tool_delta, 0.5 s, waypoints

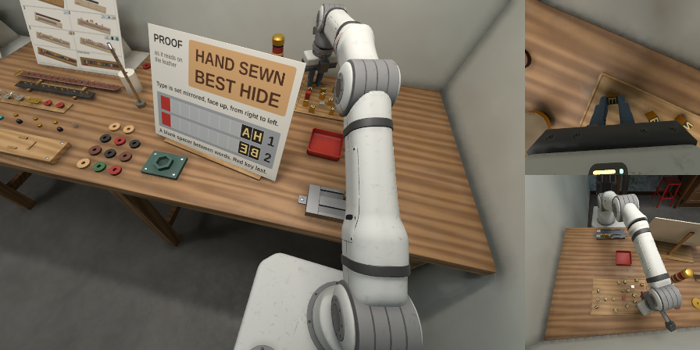R 191 513 765, -3 99 10, 98 0 22, 19. Base. Camera 541, 0 83 56, 100 0 0

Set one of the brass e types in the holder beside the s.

R501500488500500500491
